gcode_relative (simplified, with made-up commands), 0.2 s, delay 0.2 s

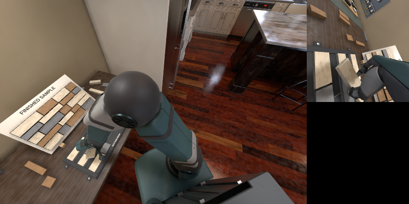R 308 413 912, 31 -4 -95, 14 99 0, 23, tips 15 20 124, 14 71 125, 7 44 63. Base. Camera 10 149 1573, 57 -20 -80, -33 -94 0

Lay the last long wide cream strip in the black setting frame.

G91 G1 X38.6 Y-25.7 Z0.6 A0.4 B1.1 C-6.7 S7.5
